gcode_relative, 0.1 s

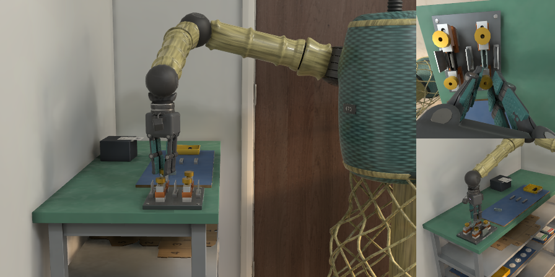R 776 -26 82, -1 0 -100, 72 -69 0, 21. Camera 1219 1398 394, -37 -92 -16, -93 37 0

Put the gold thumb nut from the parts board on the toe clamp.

G91 G1 X-0.2 Y0.0 Z-1.0 A0.0 B0.0 C-1.0 S17.9
